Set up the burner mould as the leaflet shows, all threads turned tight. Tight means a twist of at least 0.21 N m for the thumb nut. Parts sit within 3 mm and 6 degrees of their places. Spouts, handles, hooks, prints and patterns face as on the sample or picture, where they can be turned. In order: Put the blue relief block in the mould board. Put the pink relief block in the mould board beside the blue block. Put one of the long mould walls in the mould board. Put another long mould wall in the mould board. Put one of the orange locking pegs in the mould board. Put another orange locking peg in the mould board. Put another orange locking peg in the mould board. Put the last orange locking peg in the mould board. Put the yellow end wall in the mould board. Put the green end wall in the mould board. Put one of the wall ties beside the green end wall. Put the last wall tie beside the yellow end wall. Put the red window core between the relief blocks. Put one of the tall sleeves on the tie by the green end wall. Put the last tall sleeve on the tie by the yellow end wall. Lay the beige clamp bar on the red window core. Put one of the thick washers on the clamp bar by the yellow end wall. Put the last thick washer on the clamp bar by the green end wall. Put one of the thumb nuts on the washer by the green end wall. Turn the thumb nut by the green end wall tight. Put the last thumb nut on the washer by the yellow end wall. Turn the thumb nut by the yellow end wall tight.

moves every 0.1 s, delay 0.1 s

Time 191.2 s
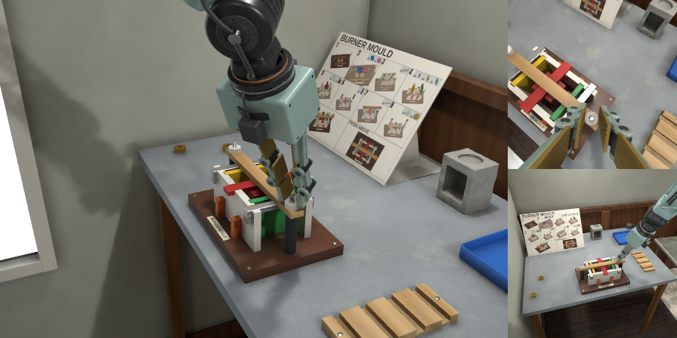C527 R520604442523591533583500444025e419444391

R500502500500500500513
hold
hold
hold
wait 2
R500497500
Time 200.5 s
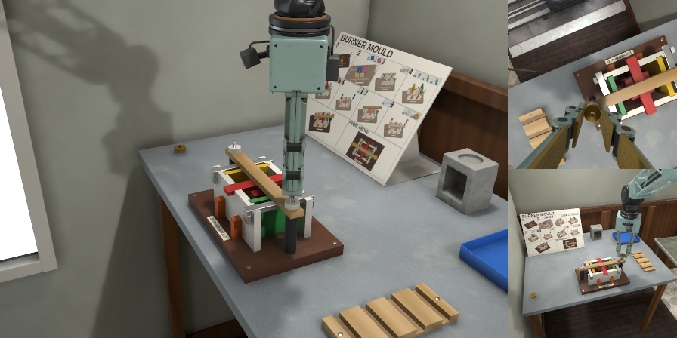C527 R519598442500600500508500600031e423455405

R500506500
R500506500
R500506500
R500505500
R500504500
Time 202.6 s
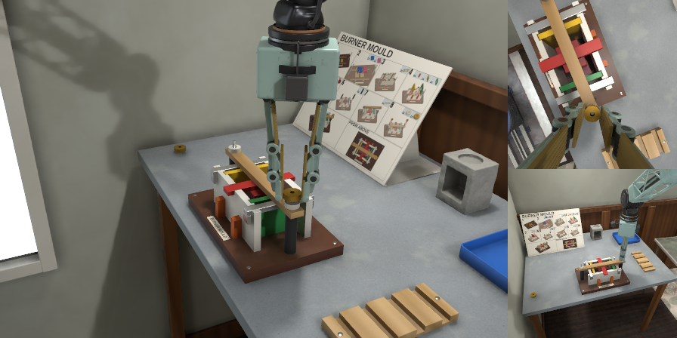C527 R519602442500600500599500485030e424456406

R500501500500540500500
R500501500500541500500
R500501500500541500500
R500501500500541500500
R500501500500540500500
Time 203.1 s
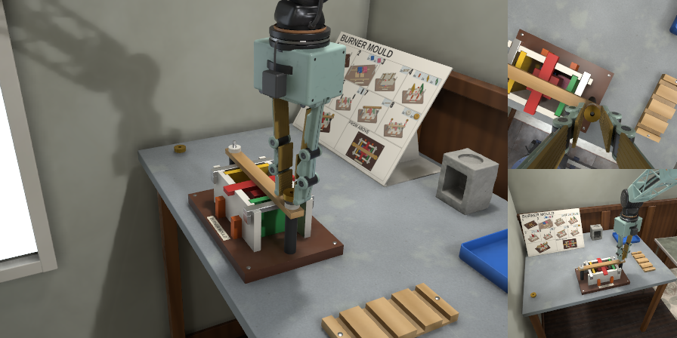C527 R520602442500600500562500422030e425457406

R500501500500540500500
R500501500500540500500
R500501500500541500500
R500501500500541500500
R500501500500541500500
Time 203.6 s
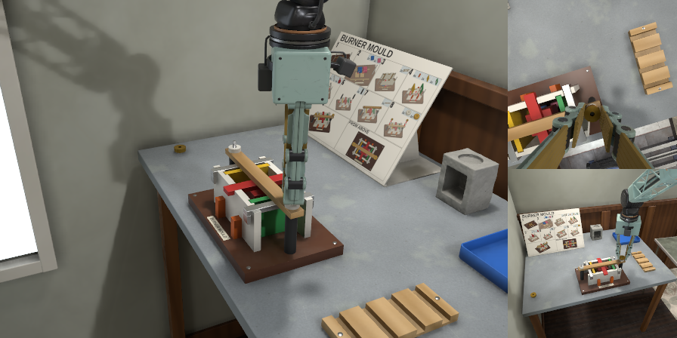C527 R520602442500600500493500400030e425457406

R500501500500540500500
R500501500500540500500
R500501500500541500500
R500501500500541500500
R500501500500540500500
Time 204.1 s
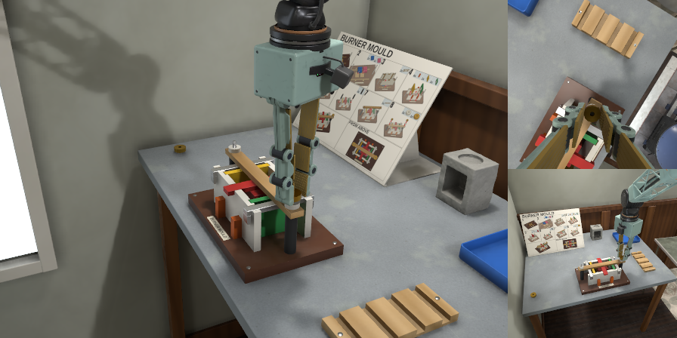C527 R520602442500600500427500431030e425457406

R500501500500540500500
R500501500500540500500
R500501500500541500500
R500501500500541500500
R500501500500541500500
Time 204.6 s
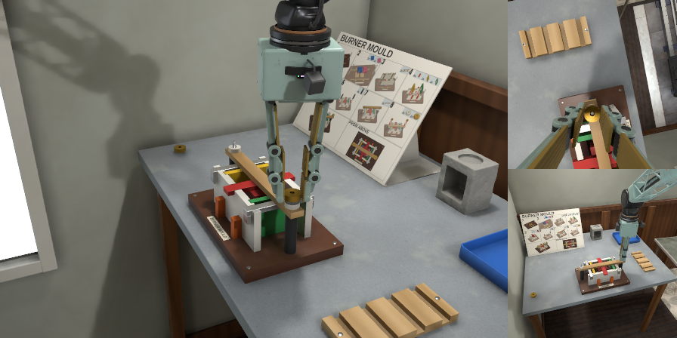C527 R519602441500600500400500499030e425457406

R500501500500540500500
R500501500500540500500
R500501500500541500500
R500501501500541500500
R500501501500538500500
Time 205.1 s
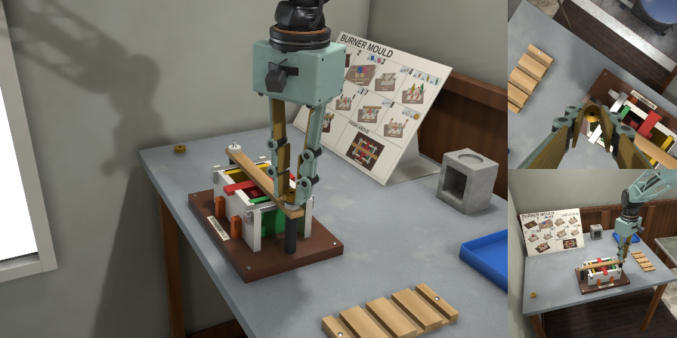C527 R519602441500600500425500567030e425457405

R500501500500524500500
R500501500
hold
hold
R500501500500500500512
hold
